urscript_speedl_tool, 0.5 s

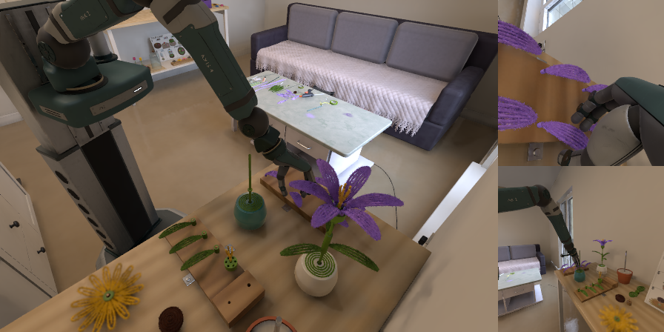R 124 534 491, 1 95 -30, 100 0 3, 36, tips 15 21 124, 24 72 125, 7 72 125. Base. Camera 1443, -1 66 75, 100 1 0

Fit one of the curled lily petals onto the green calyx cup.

speedl(in_tool([-0.002, -0.002, 0.000, 0.00, 0.00, 0.00]), a=5)
rq_move(177)
set_thumb([0.000, 0.011, 0.000])
set_index([0.000, -0.008, 0.000])
set_middle([0.000, -0.010, 0.000])
set_base([0.000, 0.000, 0.000])
